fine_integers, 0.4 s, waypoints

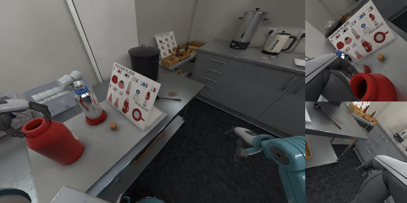R 428 -266 123, 0 0 -100, 100 0 0, 96, tips 15 -12 123, 21 106 124, 4 106 125. L 248 477 262, 0 0 -100, -98 18 0, 63, tips 15 -7 124, 21 -85 125, 4 -85 125. Base. Head 14 43. Camera 146 20 574, 71 18 -68, 25 -97 0
42809,-26608,12256,22208,22218,0,9600,1502,-1200,12308,2122,10562,12426,404,10631,12533,24777,47703,26204,-20167,24069,12,6322,1527,-703,12439,2106,-8534,12534,385,-8515,12549,0,0,0,2509,7519

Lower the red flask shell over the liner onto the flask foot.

42840,-26566,12233,22207,22218,-3,9600,1500,-1198,12309,2123,10560,12426,403,10630,12534,24775,47724,26781,-20122,24123,22,4563,1856,-4957,11441,2032,-5642,12029,471,-6975,12223,-5,-3,2,2507,7520
